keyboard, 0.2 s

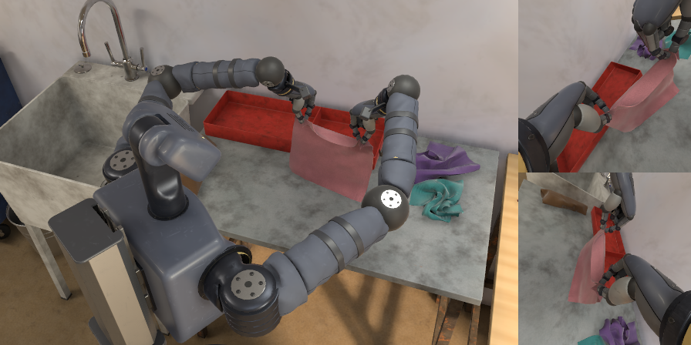R 218 922 1101, 2 100 -2, -60 2 80, 0, tips 16 41 123, 18 55 124, 6 45 62, -10 43 56, -22 42 51. L 68 919 1197, -1 100 0, -73 -1 -69, 0, tips 15 -40 123, 16 -55 124, 6 -45 63, -10 -43 56, -22 -42 51. Base. Camera 1141, -4 68 73, 100 6 0

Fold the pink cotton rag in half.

R> a3 r9 s6 q2 L> a4 r9 s7
